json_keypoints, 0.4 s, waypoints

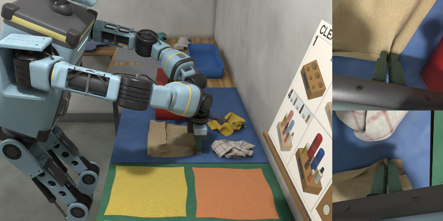R 595 -146 14, 1 -1 -100, 1 -100 1, 5. L 585 8 15, -1 0 -100, 1 100 0, 6. Base. Camera 473 -1208 769, 0 87 -48, 100 0 0
{"right": {"points": [593.6, -145.3, 133.7, 594.8, -133.6, 13.6, 595.2, -159.1, 13.8]}, "left": {"points": [586.2, 8.7, 134.5, 585.2, 21.2, 14.5, 584.9, -4.8, 14.6]}, "base": [0.0, 0.0, 0.000]}

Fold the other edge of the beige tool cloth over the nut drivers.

{"right": {"points": [593.9, -140.5, 132.7, 594.7, -131.4, 12.6, 595.0, -151.7, 12.8]}, "left": {"points": [586.2, 6.4, 133.5, 585.0, 15.7, 13.5, 584.8, -4.3, 13.6]}, "base": [0.1, 0.1, 0.000]}
